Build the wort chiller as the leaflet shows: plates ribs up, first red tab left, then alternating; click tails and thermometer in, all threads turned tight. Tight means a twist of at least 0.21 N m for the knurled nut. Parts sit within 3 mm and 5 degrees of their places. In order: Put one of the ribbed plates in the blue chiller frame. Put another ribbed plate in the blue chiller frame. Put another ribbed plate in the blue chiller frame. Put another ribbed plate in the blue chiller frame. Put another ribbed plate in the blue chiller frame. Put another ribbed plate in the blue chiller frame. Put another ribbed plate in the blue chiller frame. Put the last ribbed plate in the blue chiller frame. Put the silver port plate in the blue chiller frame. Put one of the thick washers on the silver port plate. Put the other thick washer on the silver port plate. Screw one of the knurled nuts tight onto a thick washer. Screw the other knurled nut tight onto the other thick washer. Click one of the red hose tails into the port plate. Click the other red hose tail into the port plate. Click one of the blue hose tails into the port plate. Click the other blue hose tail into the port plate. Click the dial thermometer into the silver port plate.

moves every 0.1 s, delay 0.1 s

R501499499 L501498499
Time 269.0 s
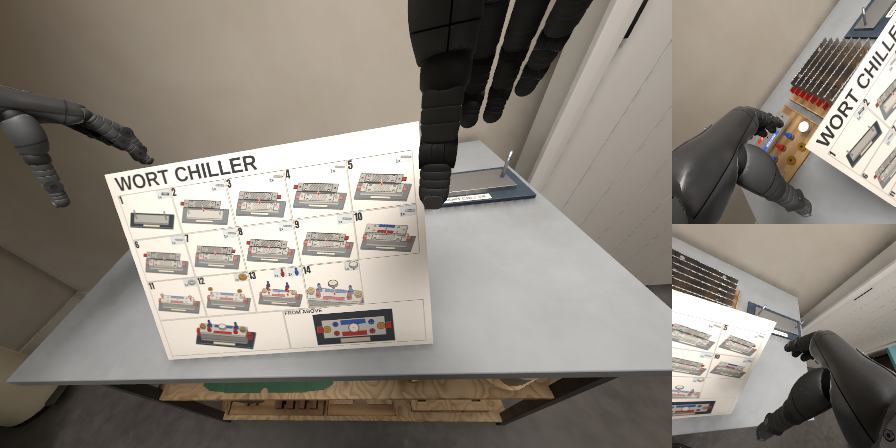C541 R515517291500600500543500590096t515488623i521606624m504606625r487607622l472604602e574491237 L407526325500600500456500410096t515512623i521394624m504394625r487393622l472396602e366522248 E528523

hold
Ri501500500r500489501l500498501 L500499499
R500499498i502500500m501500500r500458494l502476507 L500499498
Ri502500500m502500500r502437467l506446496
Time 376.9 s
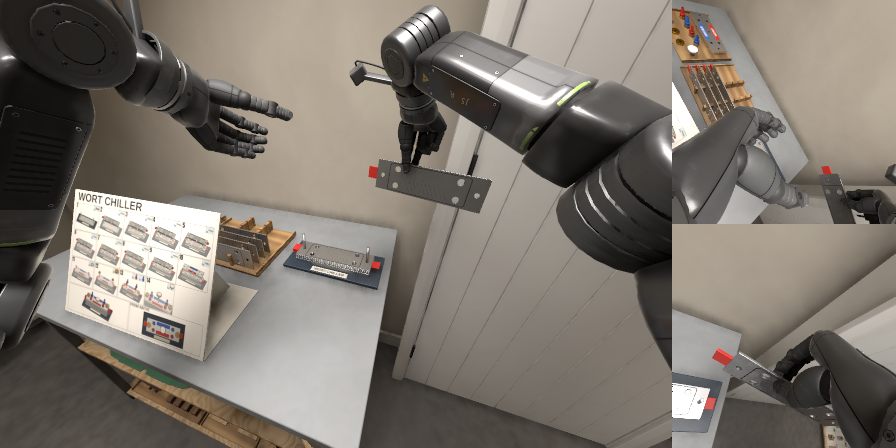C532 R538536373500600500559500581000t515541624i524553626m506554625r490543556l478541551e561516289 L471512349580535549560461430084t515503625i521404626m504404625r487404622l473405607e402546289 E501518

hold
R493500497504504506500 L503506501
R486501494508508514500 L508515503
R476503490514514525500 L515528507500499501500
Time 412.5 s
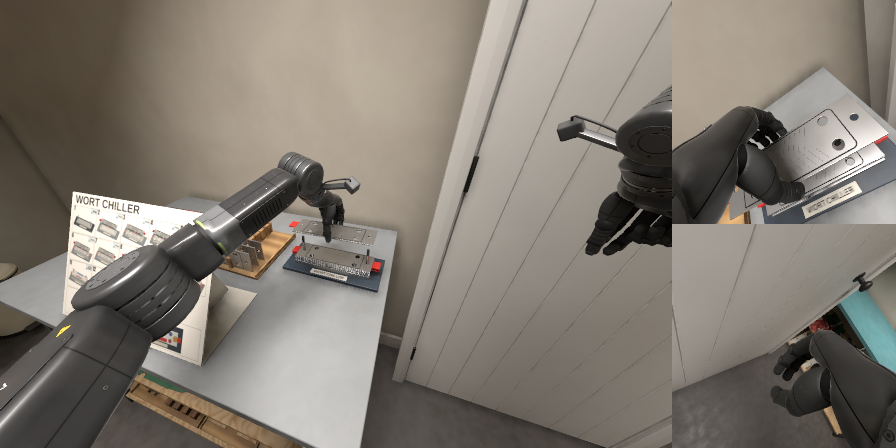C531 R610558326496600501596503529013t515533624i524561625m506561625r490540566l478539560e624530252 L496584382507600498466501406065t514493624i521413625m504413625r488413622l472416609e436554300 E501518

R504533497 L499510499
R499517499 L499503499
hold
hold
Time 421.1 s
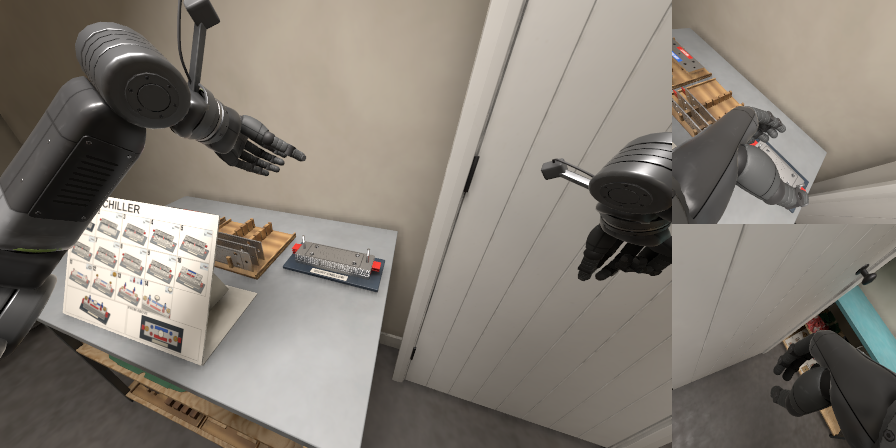C531 R612569326499600500596501528013t515533624i524561625m506561625r490540566l478539560e626534250 L475523354579550536553475419084t515503624i521404625m504404625r487403622l472402606e401547288 E501518

L491477487498488487500
L495487494
L498495497499498498500
hold
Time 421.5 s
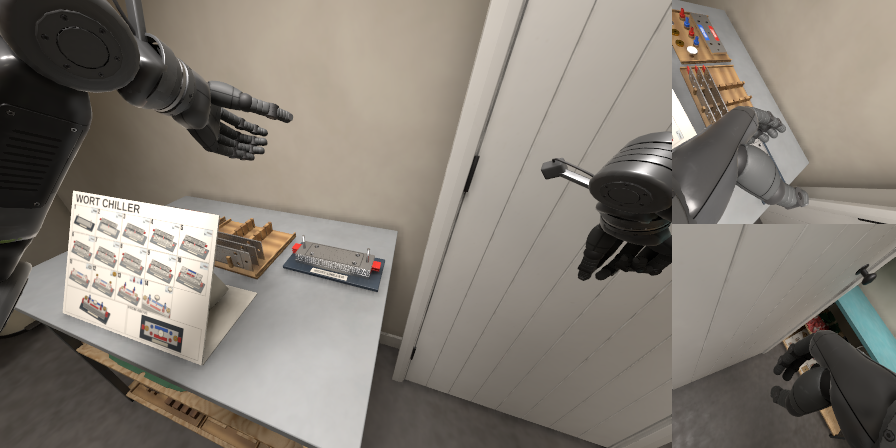C532 R612569326500600500596500528013t515533624i524561625m506561625r490540566l478539560e626534250 L471512349579535550561461431084t515503624i521404625m504404625r487403622l472402606e400543287 E501518

hold
hold
B501502504
B503506517
B505512535
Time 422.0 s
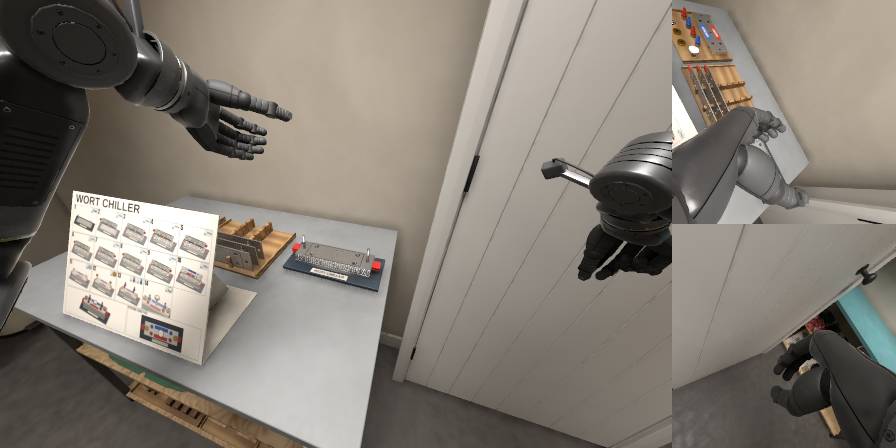C532 R612569325499600500596501528013t515533624i524561625m506561625r490540566l478539560e626534250 L471512349579536550561461431084t515503624i521404625m504404625r487403622l472402606e399543287 E501518

B508518552
B510523564
B511525569
B510524567
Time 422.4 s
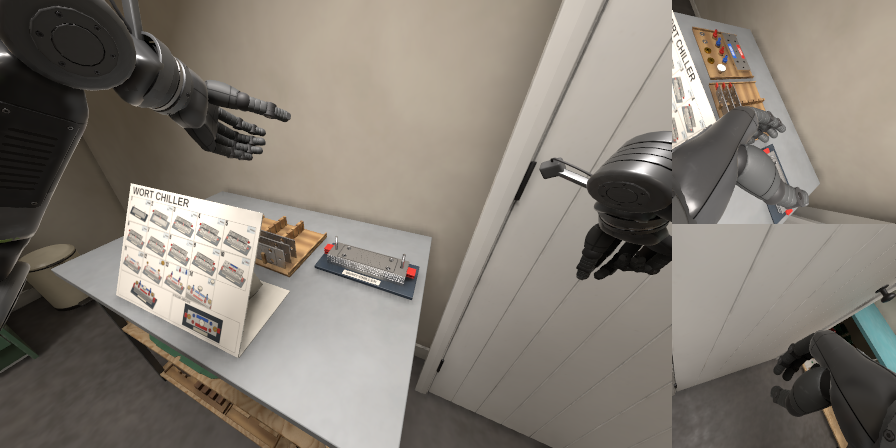C531 R611569326499600500596501528013t515533624i524561625m506561625r490540566l478539560e625533250 L471512349579536550561461431084t515503624i521404625m504404625r487403622l472402606e399543287 E501518

B508520557
B506516544
B504509527
B503504514
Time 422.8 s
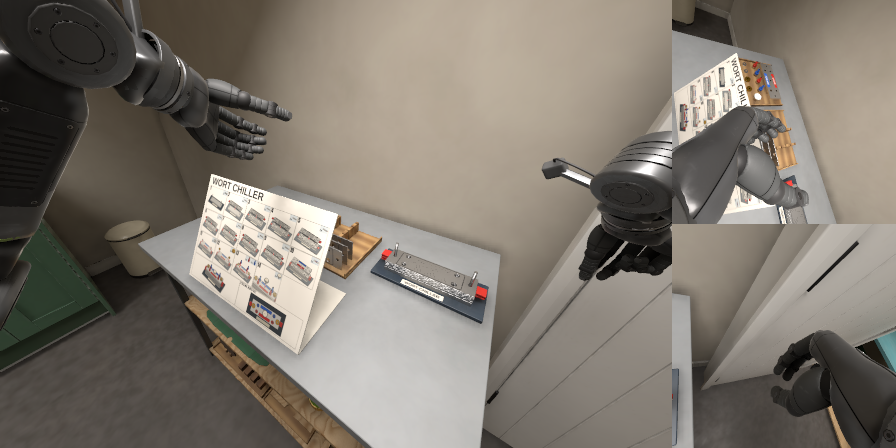C532 R612569325500600500596500528013t515533624i524561625m506561625r490540566l478539560e627534249 L471512349579535550561461431084t515503624i521404625m504404625r487403622l472402606e400543287 E501518

B505504517
B509509532
B513515550
L493501502500500499500 B517519562
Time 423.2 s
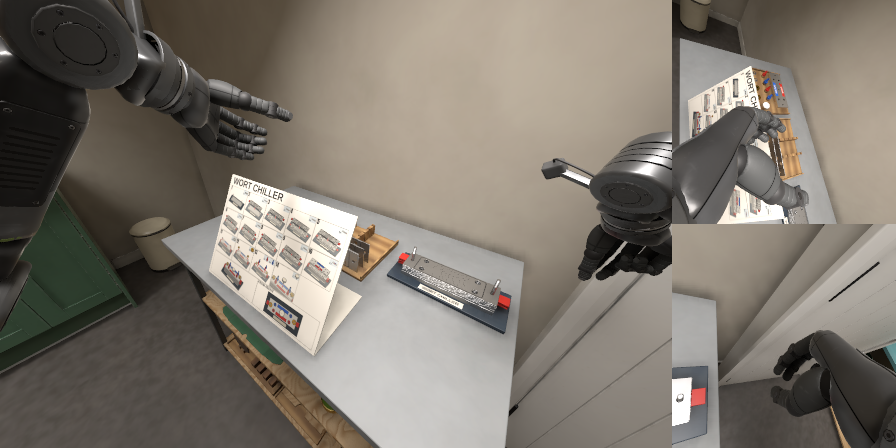C531 R612570326499600500596501528013t515533624i524561625m506561625r490540566l478539560e625534251 L471512349579536550561462431084t515503624i521404625m504404625r487403622l472402606e398543288 E501518

B518521568
B518521567
B515518557
B512513544
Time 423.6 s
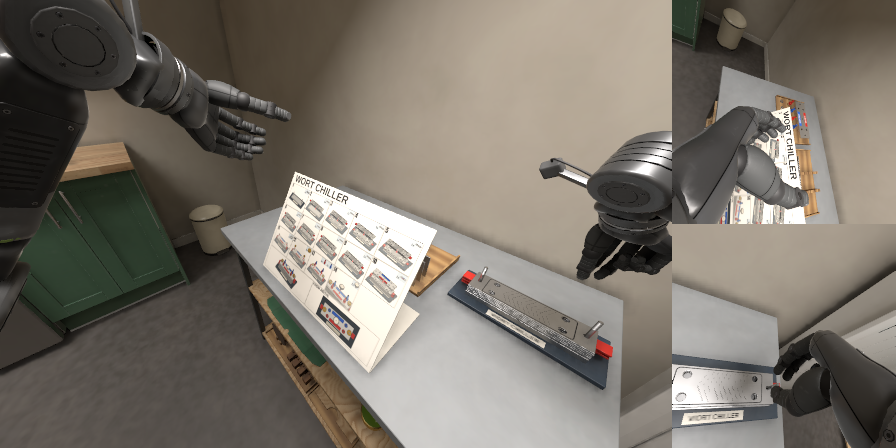C532 R612569325500600500596500528013t515533624i524561625m506561625r490540566l478539560e626533249 L471512349579535550561461431084t515503624i521404625m504404625r487403622l472402606e400543286 E501518

B506507525
B504503513
B506503517
B512506534
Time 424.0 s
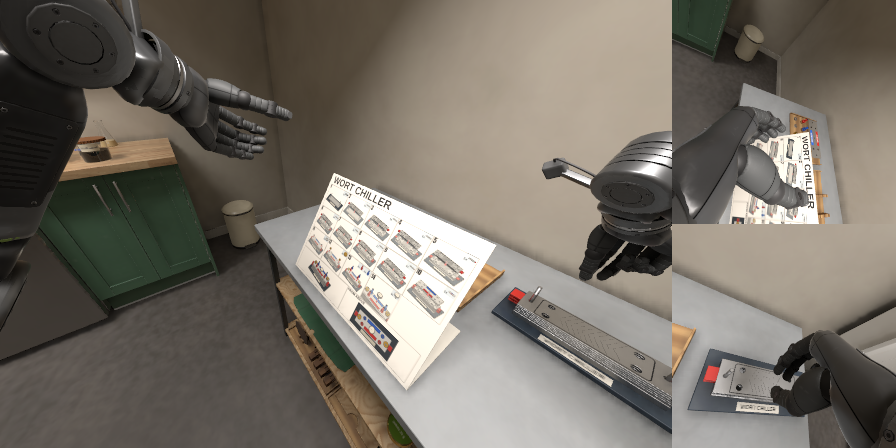C532 R612569325500600500596500528013t515533624i524561625m506561625r490540566l478539560e627534249 L471512349579535549560461431084t515503624i521404625m504404625r487403622l472402606e400543287 E501518

B518510552
B523513563
B525515568
B523514565
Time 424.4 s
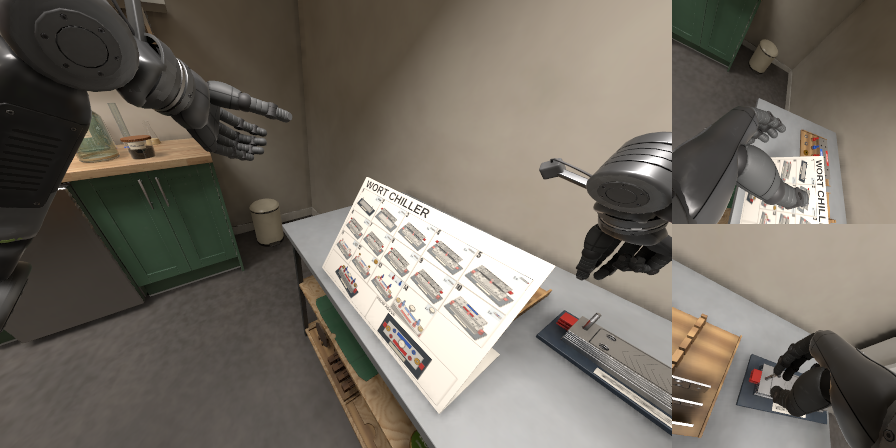C531 R612569326499600500596501528013t515533624i524561625m506561625r490540566l478539560e625534251 L471512350579535550561461431084t515503624i521404625m504404625r487403622l472402606e399543287 E501518

B519511555
B514508540
B508504521
hold
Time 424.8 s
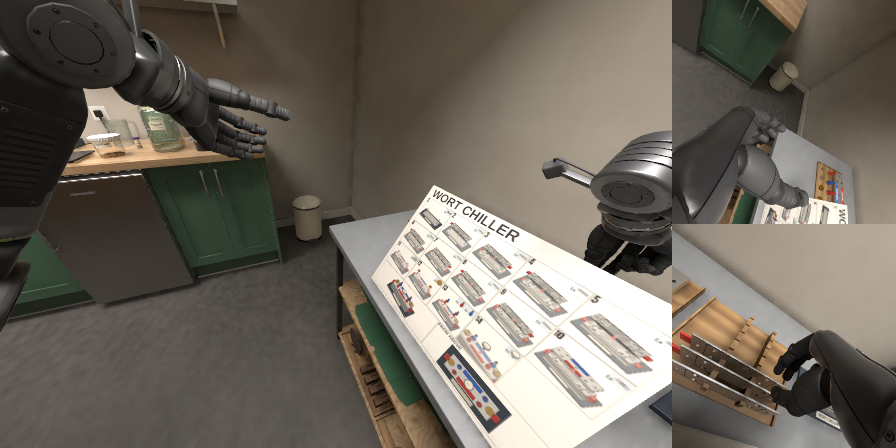C532 R612569325500600500596500528013t515533624i524561625m506561625r490540566l478539560e627534249 L471512349579535550561461431084t515503624i521404625m504404625r487403622l472402606e400543286 E501518

hold
hold
hold
hold
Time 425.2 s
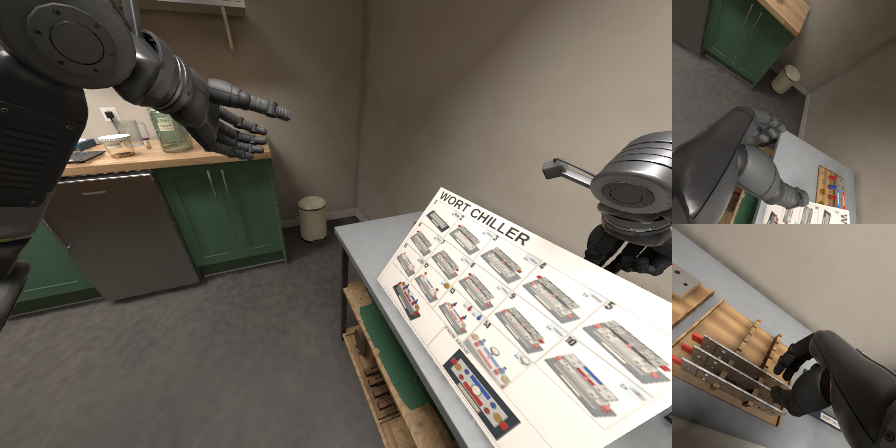C531 R612569325499600500596500528013t515533624i524561625m506561625r490540566l478539560e626534250 L471512349579535550561461431084t515503624i521404625m504404625r487403622l472402606e399543287 E501518

hold
hold
hold
R503504508
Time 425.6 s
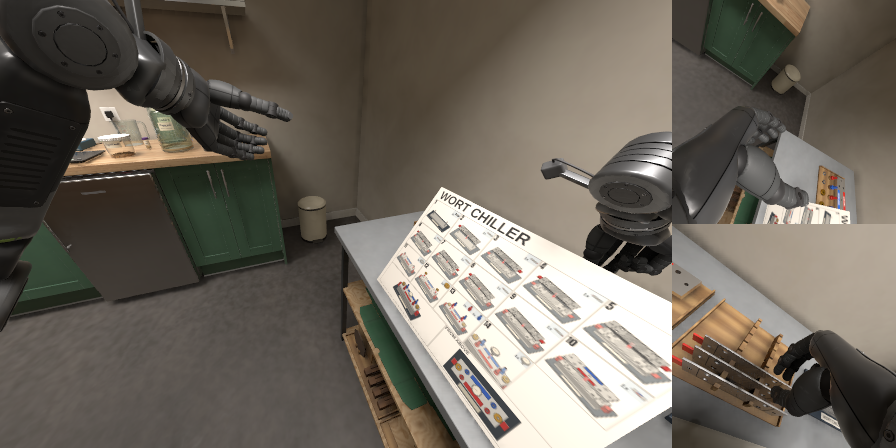C532 R612569325500600500596500528013t515533624i524561625m506561625r490540566l478539560e626534250 L471512349579535550561461431084t515503624i521404625m504404625r487403622l472402606e400543287 E501518

R508510520 L499499499
R514518533
R517524540
R515533536500499499500
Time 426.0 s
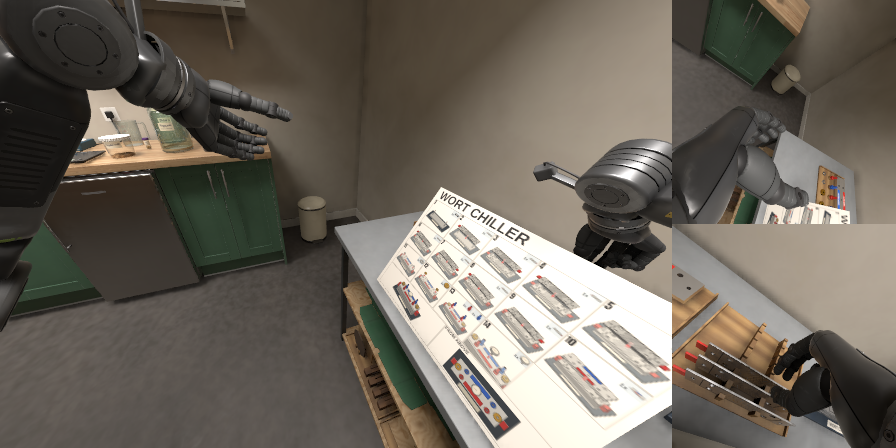C532 R615573333499600500596501528013t515533624i524561625m506561625r490540566l478539560e624534254 L471512349579535550561461431084t515503624i521404625m504404625r487403622l472402606e400543287 E501518

R511538525
R505537512
R501530503
R499517499
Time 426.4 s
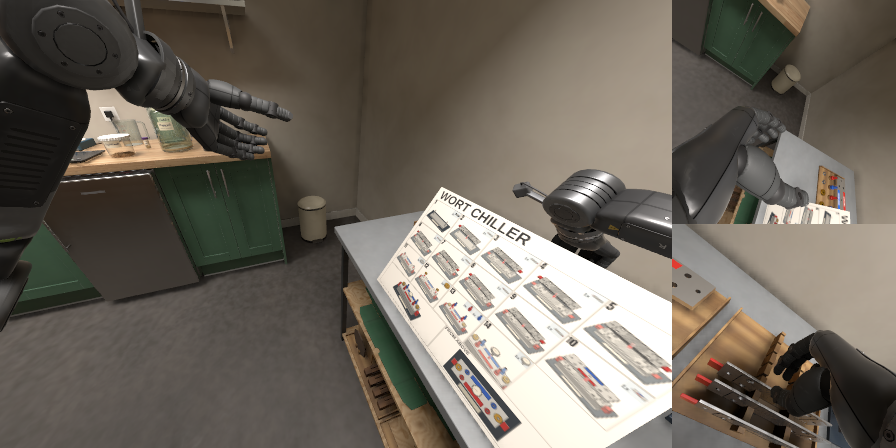C532 R620588344500600499596500529013t515533624i524561625m506561625r490540566l478539560e621538261 L471512349579535550561461431084t515503624i521404625m504404625r487403622l472402606e400543287 E501518

R500506499
hold
hold
R499498499
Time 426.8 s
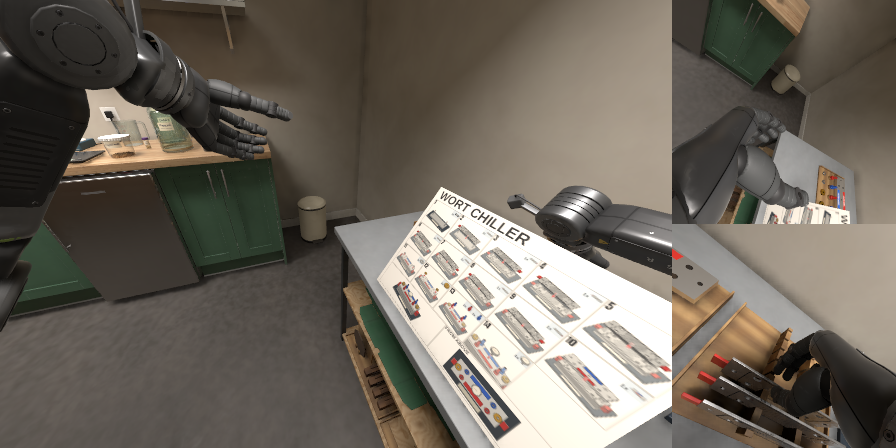C532 R620593344500600500596500529013t515533624i524561625m506561625r490540566l478539560e621540261 L471512349579535550561461431084t515503624i521404625m504404625r487403622l472402606e400543287 E501518

R499501499
R499507499
R499512499
R499514499
R499510499
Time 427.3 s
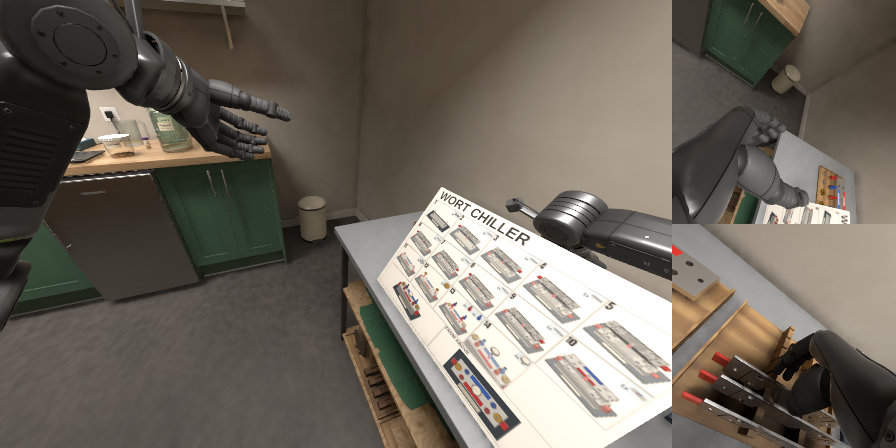C532 R620596344500600500596500529013t515533624i524561625m506561625r490540566l478539560e622541262 L471512349579535550561461431084t515503624i521404625m504404625r487403622l472402606e400543287 E501518

hold
hold
hold
Rt500504500i500495500m500496500
hold
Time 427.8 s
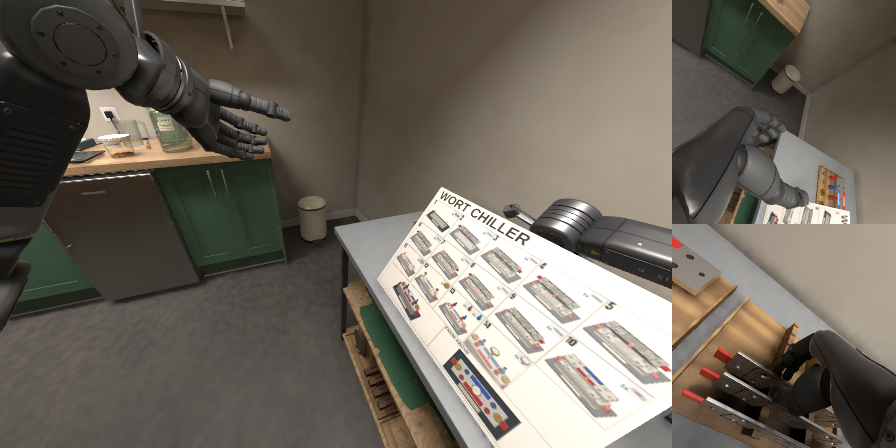C532 R620599344500600500596500529013t515533624i524561625m506561625r490540566l478539560e622542262 L471512349579535550561461431084t515503624i521404625m504404625r487403622l472402606e400543287 E501518

Ri500495500m500496500
Rt500503500i500495500m500496500
Rt500503500i500495500m500496500
Rt500503500i500495499m500496500
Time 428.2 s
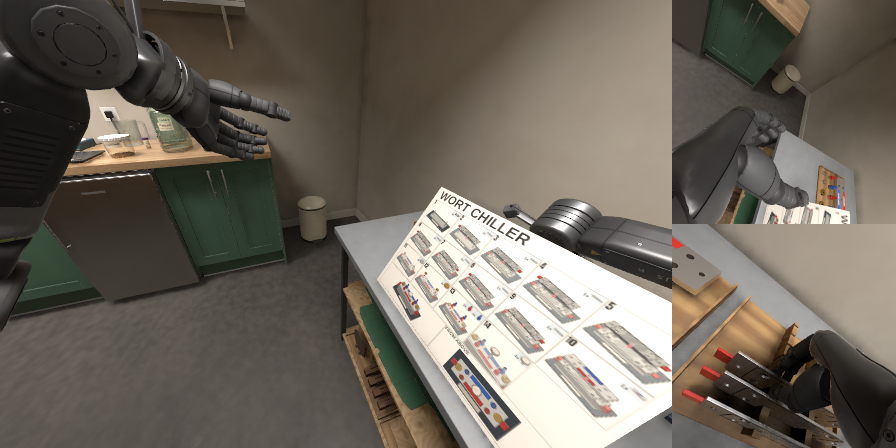C532 R620599344500600500596500529004t515537624i524555626m506556625r490540566l478539560e622542262 L471512349579535550561461431084t515503624i521404625m504404625r487403622l472402606e400543287 E501518

Rt499500500i500498499m499500500
Rt502517493i498491496m499493496r500500499l500501499
R499499499t504533483i495484492m499486491r500500497l501500497
Rt507542473i494478488m499480487l501501497
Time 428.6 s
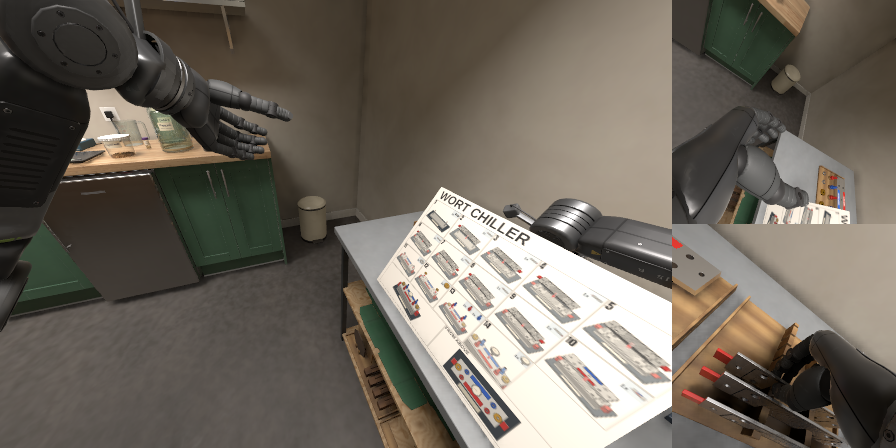C532 R620599344500600500596500529000t515538624i524553625m506554625r490540566l478539559e622542262 L471512349579535550561461431084t515503624i521404625m504404625r487403622l472402606e400543287 E501518

Rt507540475i496477488r500500497
Rr500500497l501500498
Rt506539476l500500498
Rr500500497l500500498
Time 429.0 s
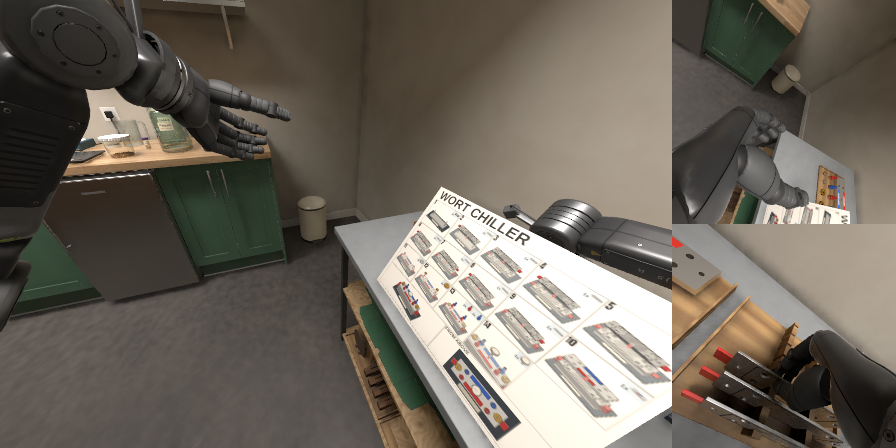C532 R620599344500600500596500529000t516541623i523553625m506553624r490540562l479540556e622542262 L471512349579535550561461431084t515503624i521404625m504404625r487403622l472402606e400543287 E501518

hold
R499496499t505539475m499481488r500501497l500501498e499496500
R499486499e498493501
R499473499e498490500
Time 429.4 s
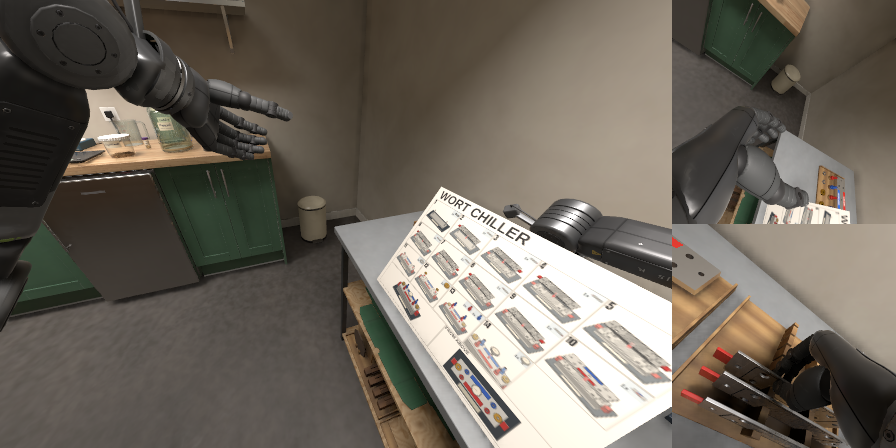C532 R620598344500600500596500529000t516541623i523553625m506553624r491541558l479540553e621542262 L471512349579535550561461431084t515503624i521404625m504404625r487403622l472402606e400543287 E501518

R498457499r499501498l500501498e497486499
R498445499e495483500
R498439499e493478500
R499440499
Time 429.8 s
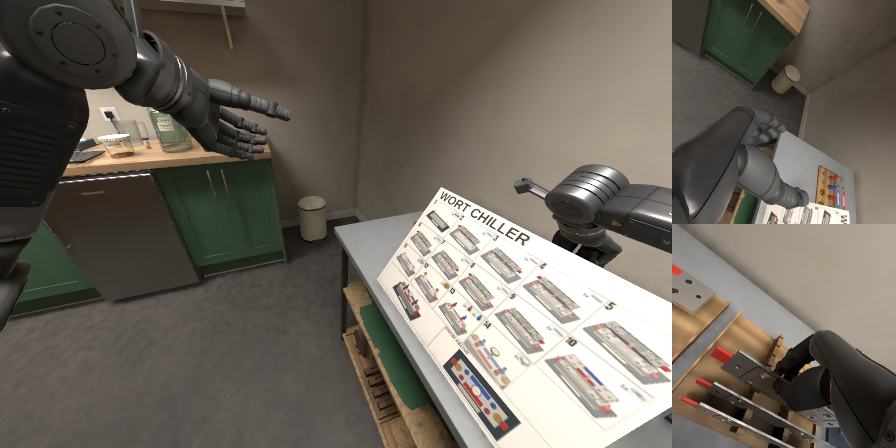C532 R620581344500600500596500529000t516541623i523553625m506553624r490542556l478542551e621536261 L471512349579535550561461431084t515503624i521404625m504404625r487403622l472402606e400543287 E501518

R500439500
R499440499
R499439499
R497439499
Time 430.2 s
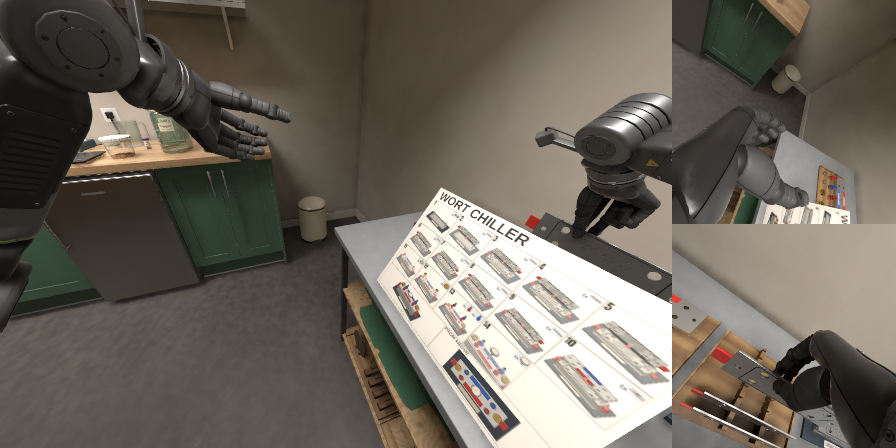C531 R620557345500600500596500529000t516541623i523553625m506553624r490542556l478542551e617528262 L471512349579535550561461431084t515503624i521404625m504404625r487403622l472402606e400543287 E501518

R491441500500499500500t504538476r500501500
R480447501500496500500
R463461503500492499500
R447474506500489499500
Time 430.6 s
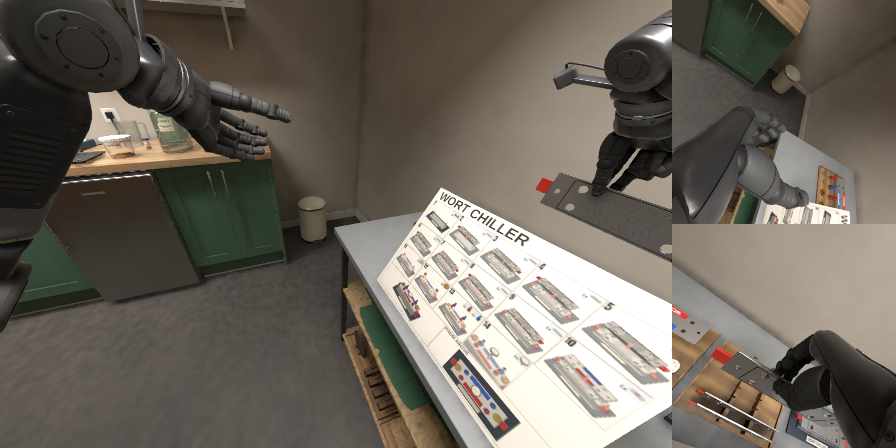C531 R615536345499600500595501532000t516541623i523553625m506553624r490542556l478542551e609518265 L471512349579535550561461431084t515503624i521404625m504404625r487403622l472402606e400543287 E501518

R438482507500488499500
R437483507500488500500
R438483507500487500500
R438483507500487500500
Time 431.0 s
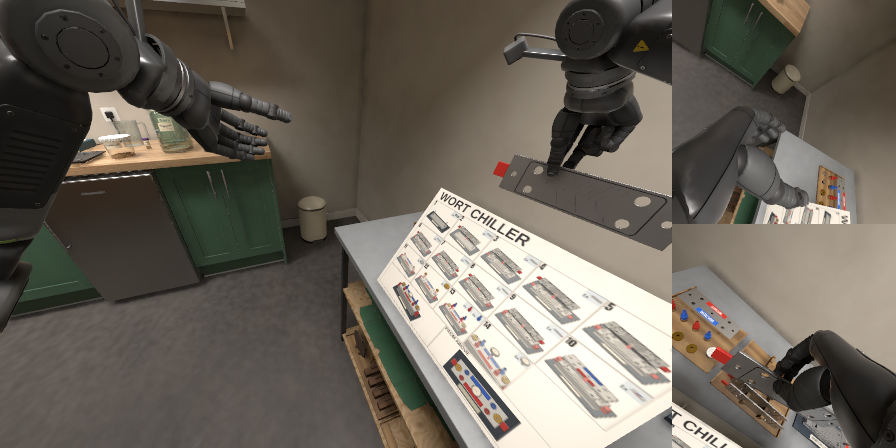C531 R591528348500600500588500547000t516541623i523553625m506553624r490543556l478542551e601513269 L471512349579535550561461431084t515503624i521404625m504404625r487403622l472402606e400543287 E501518

R438484506500487500500e467486512
R437483506500487501500
R437483507500487501500
R438483507500487500500
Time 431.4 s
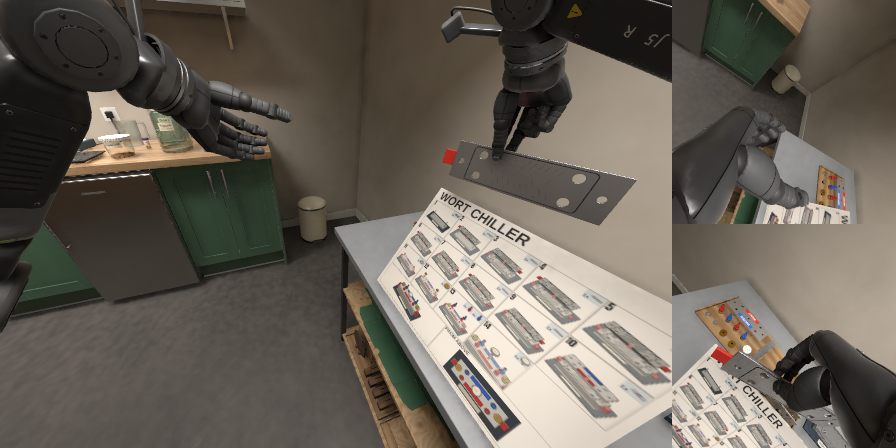C531 R566522351500600500578500563000t516541623i523553625m506553624r490543556l478542551e588507274 L471512349579535550561461431084t515503624i521404625m504404625r487403622l472402606e400543287 E501518

R438484507501487500500
R439484506501487500500
R440484506500488500500
R443484506500488500500
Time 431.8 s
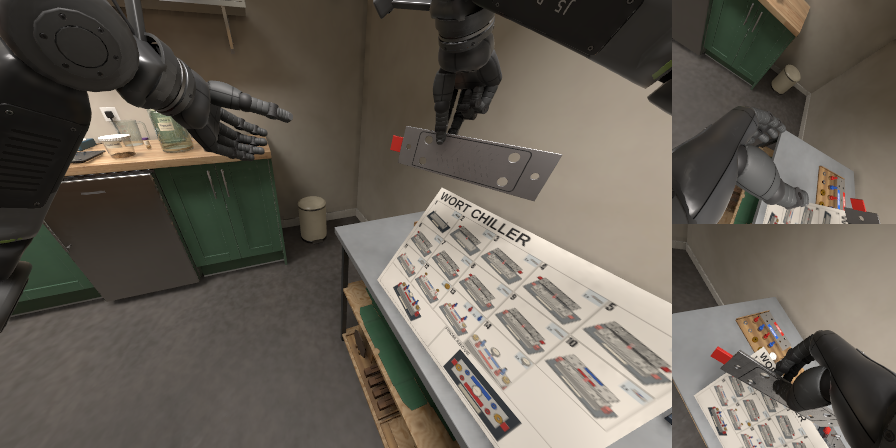C532 R541516354500600500565500576000t516541623i523553625m506553624r490543556l478542551e571503278 L471512349579535550561461431084t515503624i521404625m504404625r487403622l472402606e400543287 E501518

R453487505500490500500
R467491503500493500500
R484495501
hold
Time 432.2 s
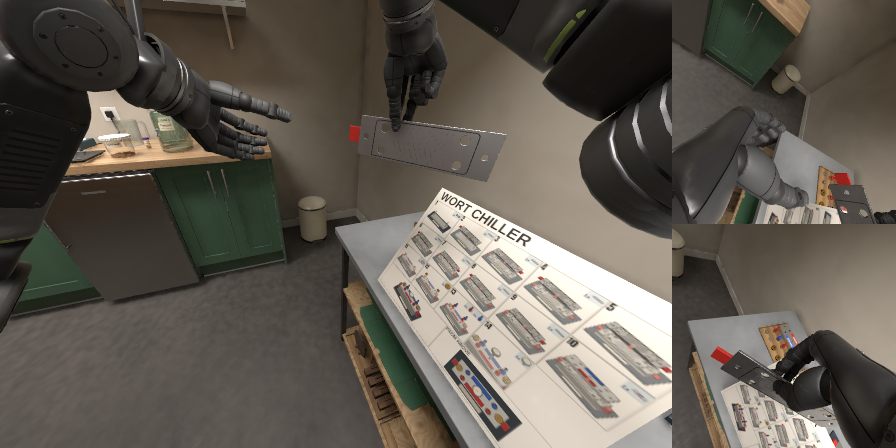C531 R524512357500600499556500583000t516541623i523553625m506553624r490543556l478542551e551503280 L471512349579535550561461431084t515503624i521404625m504404625r487403622l472402606e400543287 E501518

Rt503538476
R502499498
R501499498501499500500
hold
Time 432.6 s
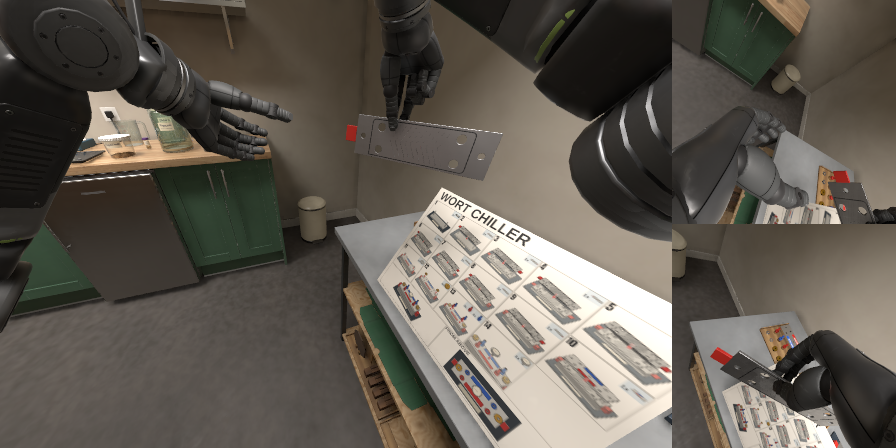C532 R523512357500600500556500583000t515541623i523553625m506553624r490543556l478542551e549503280 L471512349579535550561461431084t515503624i521404625m504404625r487403622l472402606e400543287 E501518

R501498498500500500500
hold
R501499498
hold
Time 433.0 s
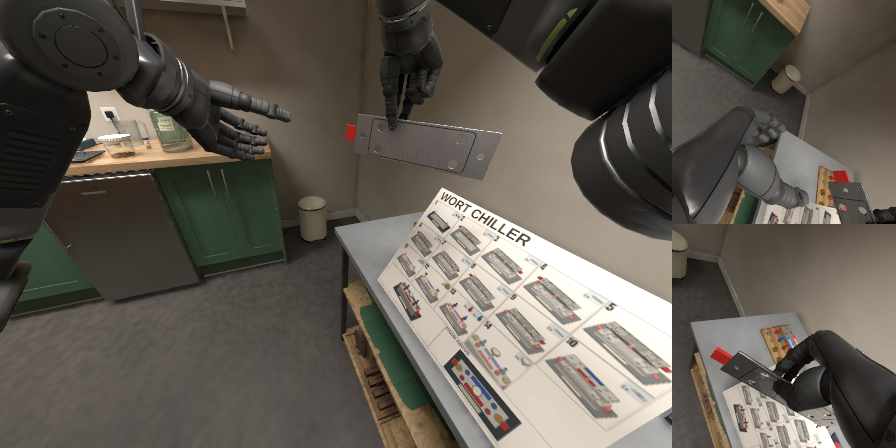C531 R523512357500600500555500583000t515541623i523553625m506553624r490543556l478542551e550503280 L471512349579535550561461431084t515503624i521404625m504404625r487403622l472402606e400543287 E501518

hold
B498499496
B494497483
B488494465
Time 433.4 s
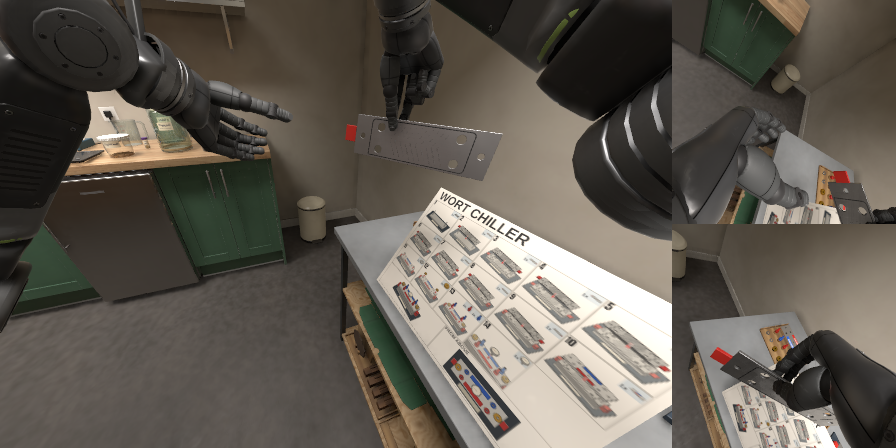C532 R523512357500600500555500583000t515541623i523552625m506553624r490543556l478542551e550502280 L471512349579535550561461431084t515503624i521404625m504404625r487403622l472402606e400543286 E501518

B482492448
B477490437
B475489432
B476490435
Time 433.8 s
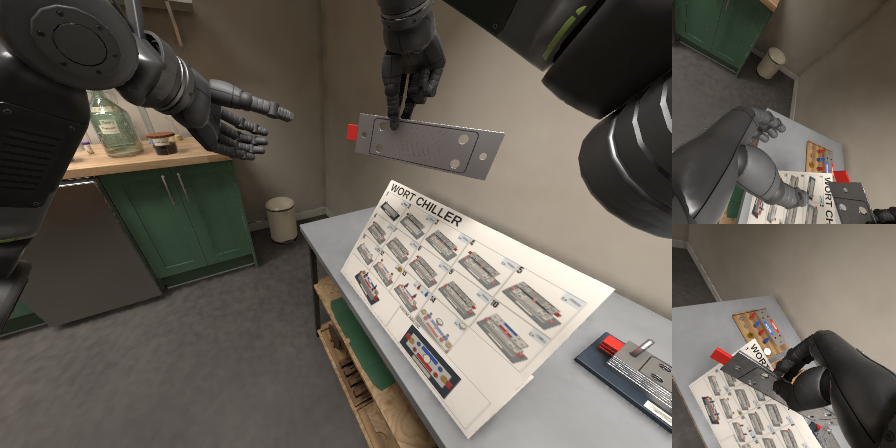C532 R524511356500600500555500583000t515541623i523553625m506553624r490543556l478542551e548502282 L472512349579535549561461431084t515503624i521404625m504404625r487403622l472402606e397543286 E501518

B480491443
B485494458
B492496476
Rt503538477m498480487 B496498487
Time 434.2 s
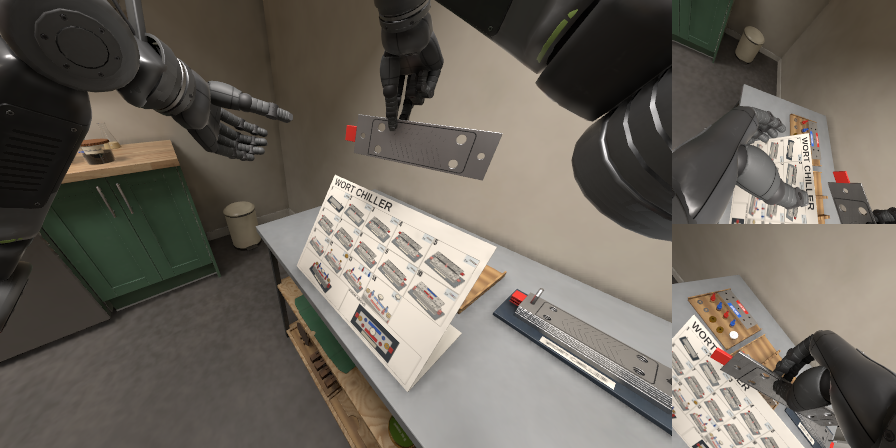C531 R523512357500600500555500583000t515541623i523552625m506553624r490543556l478542551e548503281 L471512349579535550561461431084t515503624i521404625m504404625r487403622l472402606e398543287 E501518

B495495482
B490491466
B485487448
B481484436
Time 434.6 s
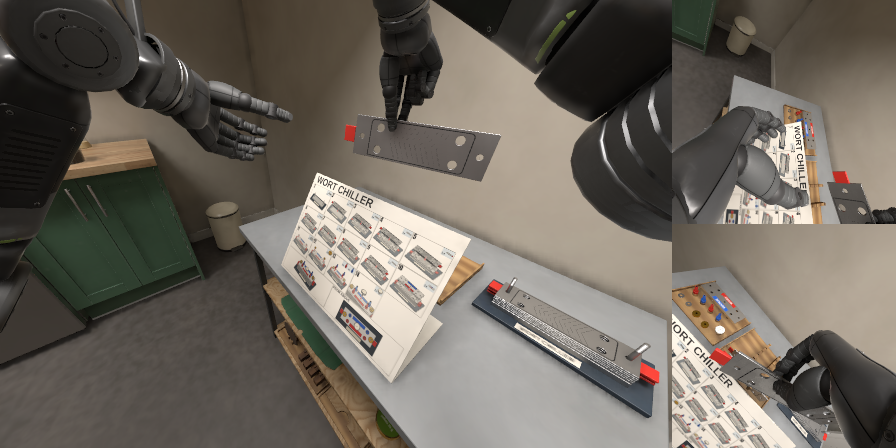C532 R524512357501600500555500583000t515541623i523552625m507553624r490543556l478542551e549503280 L471513349580535549560460431084t515503624i521404625m504404625r487403622l472402606e399543285 E501518

B480483432
B481483435
B483486443
B487489457
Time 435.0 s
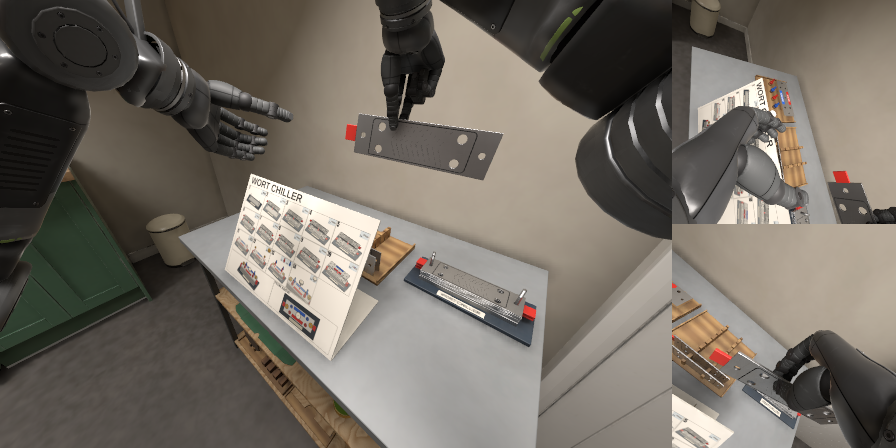C531 R523512357500600500555500583000t515541623i523552625m507553624r490543556l478542551e547502282 L471512349579535550561461431084t515503624i521404625m504404625r487403622l472402606e397543286 E501518

B493494475
B497496487
B497494482
B494489466
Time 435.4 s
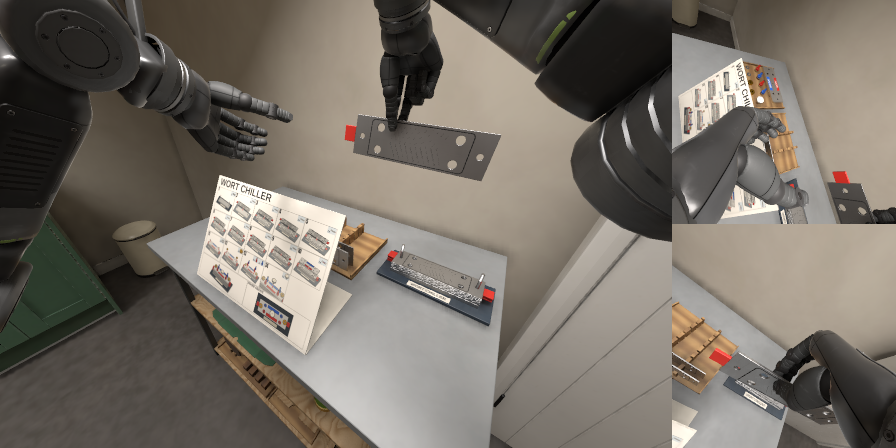C531 R523512357500600500555500584000t515541623i523552625m507553624r490543556l478542551e549503280 L471512349579535550561461431084t515503624i521404625m504404625r487403622l472402606e400543287 E501518

B490483449
B487479437
B485477432
B486478433
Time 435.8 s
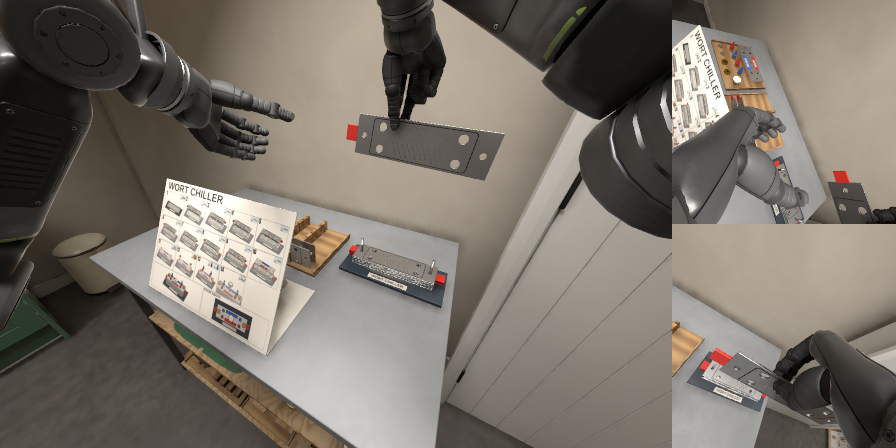C532 R524512356500600500555500583000t515541623i523552625m507553624r490543556l478542551e547502281 L472512349579535549561461431084t515503624i521404625m504404625r487403622l472402606e397543285 E501518

B488481443
B492486457
B495492475
hold
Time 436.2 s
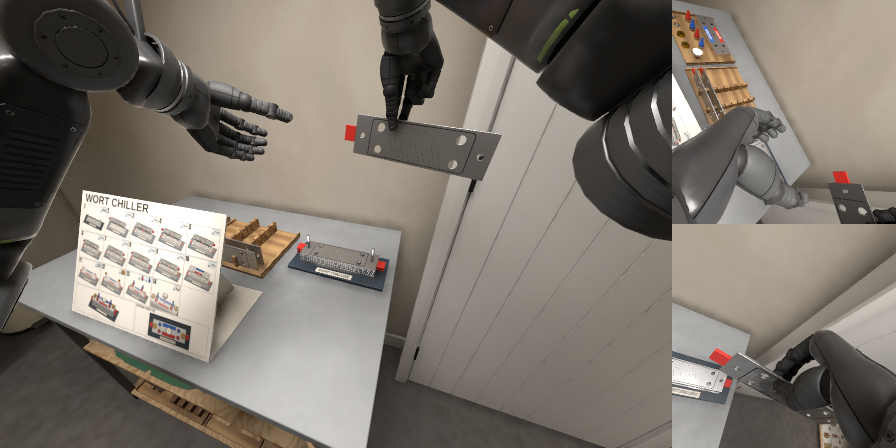C531 R523512357500600500555500583000t515541623i523552625m507553624r490543556l478542551e548503281 L471512349579535550561461431084t515503624i521404625m504404625r487403622l472402606e398543287 E501518

Ri495479489
hold
hold
hold
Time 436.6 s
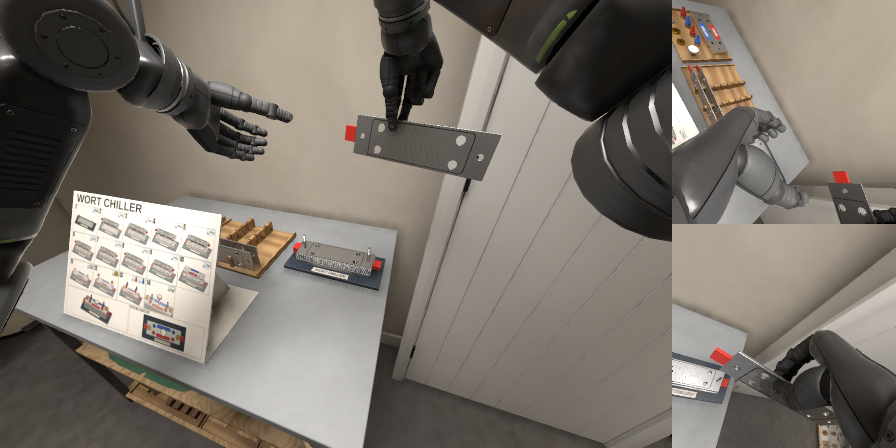C532 R523512357500600500555500583000t515541623i523553625m507553624r490543556l478542551e550503280 L471512349579535550561461431084t515503624i521404625m504404625r487403622l472402606e401543287 E501518

hold
hold
hold
R498504500503503505500 L503504500
